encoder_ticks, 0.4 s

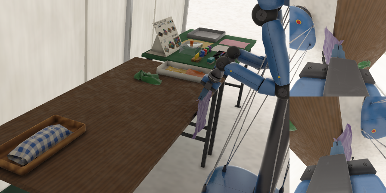R joints -46 -23 133 -16 -95 135, 305 -69 914, 37 -1 -93, -93 4 -37, 2. L joints -10 -32 138 -3 -84 97, 314 186 914, 38 -2 -93, 93 -4 38, 2. Torso joints 732. Base. Camera -20 1900 1632, 33 -86 -40, -92 -39 7
1521,1790,3559,1865,970,3587,2,1935,1679,3622,2016,1094,3154,2,732,0,0,2048

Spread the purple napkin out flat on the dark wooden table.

1520,1790,3558,1865,970,3587,5,1935,1679,3621,2015,1094,3155,0,732,0,0,2048
